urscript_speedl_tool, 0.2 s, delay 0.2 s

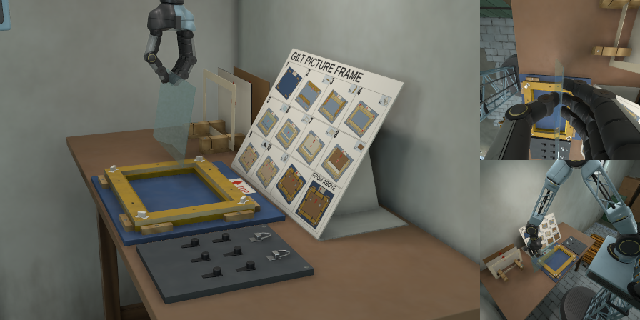R -178 302 1603, -7 100 -3, 93 7 37, 0, tips 0 -11 175, 30 9 177, 0 9 178, -30 9 178. Base. Camera 538, 0 31 95, 100 0 0

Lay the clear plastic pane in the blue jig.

speedl(in_tool([-0.227, -0.123, 0.028, 0.18, -0.02, 0.00]), a=5)
rq_move(255)
set_thumb([0.000, 0.000, 0.000])
set_index([0.000, 0.000, 0.000])
set_middle([0.000, 0.000, 0.000])
set_ring([0.000, 0.000, 0.000])
set_base([0.000, 0.000, 0.00])
